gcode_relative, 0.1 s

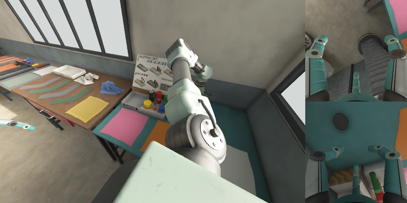R 84 -742 136, 0 1 -100, 71 71 1, 67, tips 0 -42 147, 36 21 146, -36 21 147. L 550 45 348, 0 0 -100, 0 -100 0, 142, tips 0 82 147, 71 -41 147, -71 -41 147. Base. Head -60 42. Camera 67 -76 664, 37 -64 -67, -87 -50 0

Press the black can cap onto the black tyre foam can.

T1 G91 G1 X-16.5 Y-6.4 Z-7.8 A0.1 B-0.2 C1.3 S67.6
